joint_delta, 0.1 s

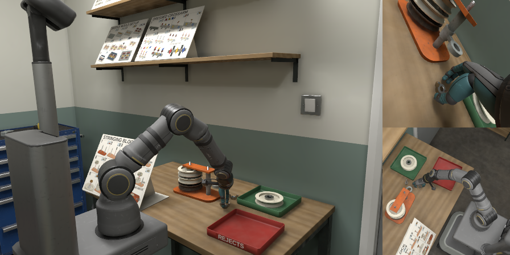R joints 27 43 16 100 54 19 -96, 551 -39 20, 0 0 -100, 87 49 0, 36, tips 13 15 104, 18 62 105, 4 63 105. Torso joints 559. Base. Camera -411 -765 574, 71 68 -18, 68 -73 -2

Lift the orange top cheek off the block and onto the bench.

R453423453517469533597501t500500500i500501500m500501500 B500500500
